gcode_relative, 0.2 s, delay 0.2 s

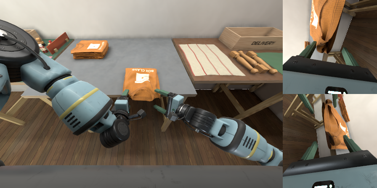R 495 -78 0, 66 69 -29, 41 0 91, 85. L 496 72 -5, 91 -5 -41, -41 -1 -91, 85. Base. Head 0 52. Camera 221 0 394, 62 0 -79, 0 -100 0

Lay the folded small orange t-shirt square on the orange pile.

T1 G91 G1 X5.3 Y0.1 Z-0.1
T2 G91 G1 X4.4 Y0.0 Z0.2
